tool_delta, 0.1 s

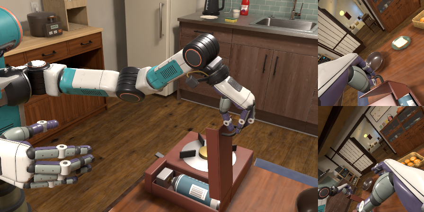R -154 276 423, 70 14 70, 70 5 -71, 93, tips 15 -10 122, 21 103 119, 4 105 123, -13 105 119, -28 101 98. L 202 401 669, 5 100 6, -89 2 46, 5, tips 14 -37 122, 21 -56 121, 4 -57 122, -13 -59 119, -28 -55 107. Camera 721, 0 45 89, 100 0 0

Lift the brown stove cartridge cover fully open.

R500499499500500500500 L497519473503500499515t501507499i500492502m500491500r500491501l500488501
